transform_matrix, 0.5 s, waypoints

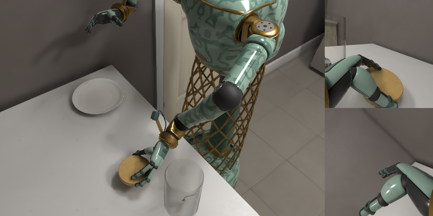R 399 -161 328, 43 90 11, 90 -43 -5, 81, tips 13 -10 103, 18 89 104, 3 90 105. L 518 165 50, 75 -38 -53, -51 -86 -10, 81, tips 12 10 103, 18 -75 107, 3 -95 104. Camera 734 596 825, -40 -55 -73, -81 59 0
right matrix: 0.000 0.902 0.432 0.399 -0.116 -0.429 0.896 -0.161 0.993 -0.050 0.105 0.328; gripper: 0.081; thumb: 0.013 -0.010 0.103; index: 0.018 0.089 0.104; middle: 0.003 0.090 0.105
left matrix: 0.417 -0.507 0.755 0.518 -0.345 -0.856 -0.384 0.165 0.841 -0.100 -0.532 0.050; gripper: 0.081; thumb: 0.012 0.010 0.103; index: 0.018 -0.075 0.107; middle: 0.003 -0.095 0.104

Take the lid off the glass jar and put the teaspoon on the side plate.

right matrix: -0.003 0.902 0.431 0.399 -0.117 -0.428 0.896 -0.162 0.993 -0.048 0.106 0.329
left matrix: 0.418 -0.507 0.754 0.517 -0.345 -0.856 -0.384 0.167 0.840 -0.100 -0.533 0.025; gripper: 0.072; thumb: 0.013 0.011 0.102; index: 0.016 -0.082 0.105; middle: 0.004 -0.077 0.106
